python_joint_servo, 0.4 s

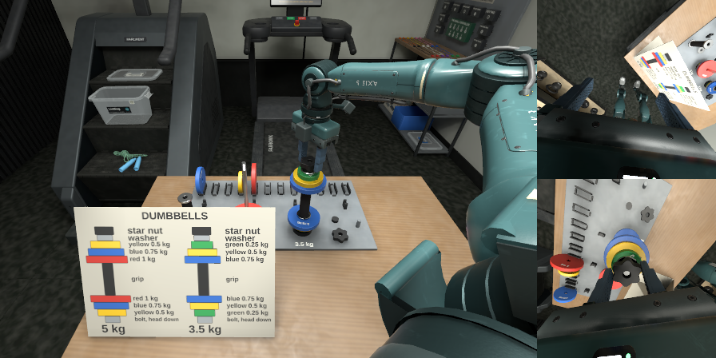R joints 109 66 -120 81 -80 79 103, 481 -463 270, 0 0 -100, -100 1 0, 48. L joints 126 23 -115 62 123 -97 34, 547 180 496, 0 0 -100, 0 -100 0, 110. Torso joints 497. Base. Head -36 39. Camera 99 -51 657, 63 -46 -63, -59 -81 0
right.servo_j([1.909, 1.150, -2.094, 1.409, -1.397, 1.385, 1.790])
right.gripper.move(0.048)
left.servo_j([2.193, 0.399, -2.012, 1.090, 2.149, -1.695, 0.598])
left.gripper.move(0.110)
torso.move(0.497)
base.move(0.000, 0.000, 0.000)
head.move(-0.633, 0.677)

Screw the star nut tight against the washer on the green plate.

right.servo_j([1.898, 1.145, -2.081, 1.403, -1.401, 1.398, 2.694])
right.gripper.move(0.038)
